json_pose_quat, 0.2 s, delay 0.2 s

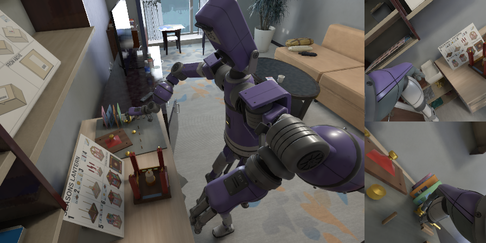R 559 -454 41, 40 -38 -84, 88 -11 47, 12, tips 14 34 127, 20 60 126, 4 62 126, -10 40 66. L 300 500 463, 0 0 -100, -100 0 0, 96, tips 15 12 123, 21 -106 124, 4 -106 125, -13 -107 122. Base. Camera 414 689 893, -15 -76 -63, -97 23 -4
{"right": {"position": [0.559, -0.454, 0.041], "rotation": [0.284, 0.745, 0.602, 0.037], "gripper": 0.012, "thumb": [0.014, 0.034, 0.127], "index": [0.020, 0.060, 0.126], "middle": [0.004, 0.062, 0.126], "ring": [-0.010, 0.040, 0.066]}, "left": {"position": [0.300, 0.500, 0.463], "rotation": [0.002, -0.707, 0.707, 0.000], "gripper": 0.096, "thumb": [0.015, 0.012, 0.123], "index": [0.021, -0.106, 0.124], "middle": [0.004, -0.106, 0.125], "ring": [-0.013, -0.107, 0.122]}, "base": [0.000, 0.000, 0.000]}

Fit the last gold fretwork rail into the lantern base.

{"right": {"position": [0.563, -0.454, 0.037], "thumb": [0.015, 0.035, 0.127], "index": [0.021, 0.061, 0.126]}}
